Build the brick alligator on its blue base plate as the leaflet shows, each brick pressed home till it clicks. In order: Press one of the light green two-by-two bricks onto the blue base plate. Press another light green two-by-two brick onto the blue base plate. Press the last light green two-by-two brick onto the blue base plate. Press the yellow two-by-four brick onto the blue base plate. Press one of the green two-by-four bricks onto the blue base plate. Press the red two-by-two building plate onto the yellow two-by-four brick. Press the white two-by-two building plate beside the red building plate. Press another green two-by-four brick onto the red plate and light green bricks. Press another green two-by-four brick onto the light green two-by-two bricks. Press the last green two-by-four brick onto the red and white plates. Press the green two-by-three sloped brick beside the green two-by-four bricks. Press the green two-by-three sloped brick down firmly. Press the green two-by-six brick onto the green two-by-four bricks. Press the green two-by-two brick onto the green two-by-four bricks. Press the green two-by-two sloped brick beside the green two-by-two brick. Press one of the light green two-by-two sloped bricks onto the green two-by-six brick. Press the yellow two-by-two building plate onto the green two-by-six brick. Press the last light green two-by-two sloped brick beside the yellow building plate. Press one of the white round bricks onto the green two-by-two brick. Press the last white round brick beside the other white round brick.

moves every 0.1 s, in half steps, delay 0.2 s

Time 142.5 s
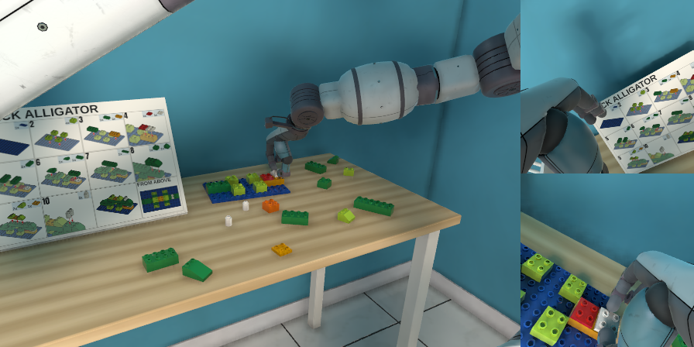C521 R515605517499600499469501595013t524534634i527579636m509555579e635522472 L397515419500600501553501415119t521514652i530370654m506370654e429518299

R499506498
R498504501
R496504501
R496502501
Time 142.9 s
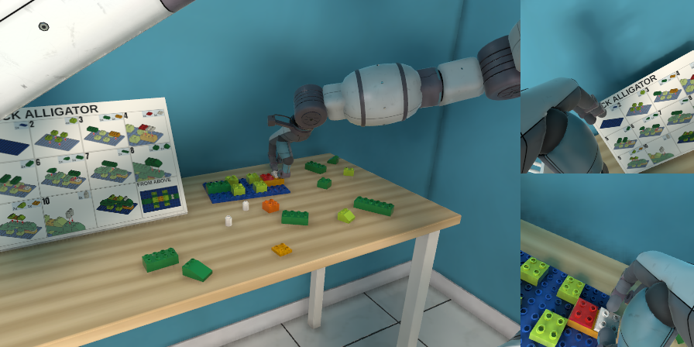C521 R515606517494600497472501596013t524534634i527579636m509555579e636523471 L397515419500600501553501415119t521514652i530370654m506370654e429518299

R497502499
R498504501
R500510500
R500518500
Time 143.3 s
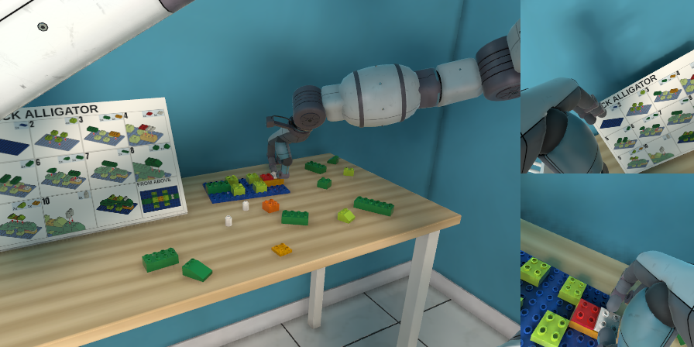C521 R515606518494600497472501596013t524534634i527579636m509555579e636524471 L397515419500600501553501415119t521514652i530370654m506370654e429518299

R502528499
R502536499
R502534499
hold
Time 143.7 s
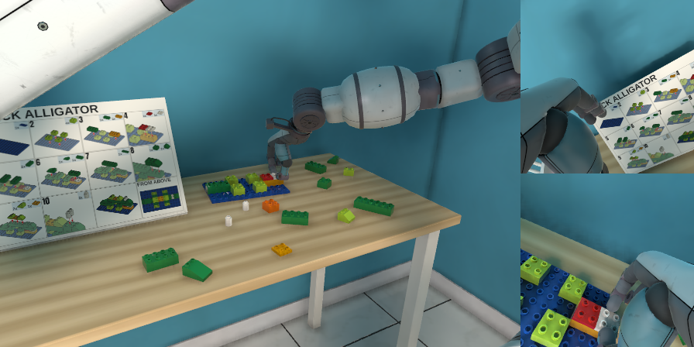C521 R514608518494600497472501596013t524534634i527579636m509555579e635524471 L397515419500600501553501415119t521514652i530370654m506370654e429518299

hold
Ri501491498
R502524499t500507498i500493499
R502512499t500502499i500498500e499498503
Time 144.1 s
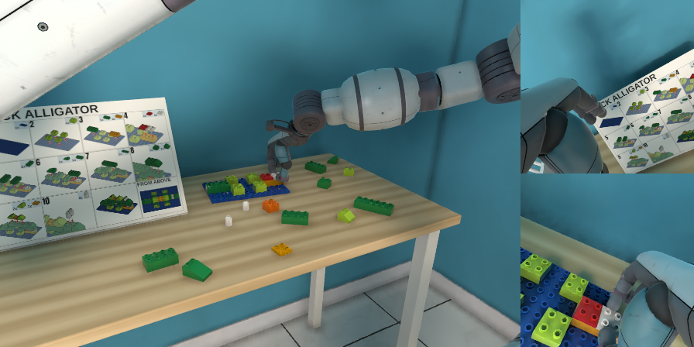C521 R514609518494600497472501596014t524534633i527580634m509555579e635525470 L397515418500600501553501415119t521514652i530370654m506370654e430518298

R502502499500500500500t500499500i500500501e504494505
R501500502
R501500502t500498500i500501500
R500498500t500498500
